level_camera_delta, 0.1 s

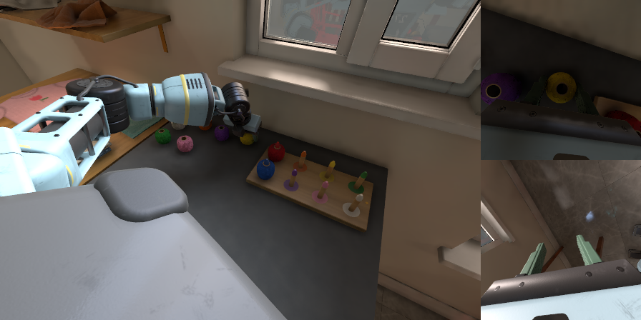R 393 609 -224, 34 87 34, -64 48 -60, 60. L 27 485 595, 20 90 38, 90 -1 -44, 54. Base. Head 46 46. Camera 1264, 0 72 70, 100 0 0

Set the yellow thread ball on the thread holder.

L499496498500500500497 B500500500
